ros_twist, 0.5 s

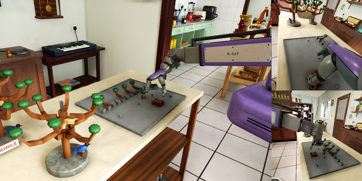R 565 109 80, -32 18 -93, 51 86 -1, 46, tips 15 3 122, 15 92 122, 7 36 87, -9 31 78, -18 32 70. Base. Camera -132 765 531, 72 -55 -42, -59 -81 5

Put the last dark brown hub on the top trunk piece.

twist: {linear: {x: 0.014, y: -0.062, z: -0.045}, angular: {x: 0.02, y: -0.02, z: 0.09}}
gripper: {position: 0.046}
thumb: {thumb_x: 0.000, thumb_y: 0.000, thumb_z: 0.000}
index: {index_x: 0.000, index_y: 0.000, index_z: 0.000}
middle: {middle_x: 0.000, middle_y: 0.000, middle_z: 0.000}
ring: {ring_x: 0.000, ring_y: 0.000, ring_z: 0.000}
little: {little_x: 0.000, little_y: 0.000, little_z: 0.000}
cmd_vel: {linear: {x: 0.000, y: 0.000}, angular: {z: 0.000}}
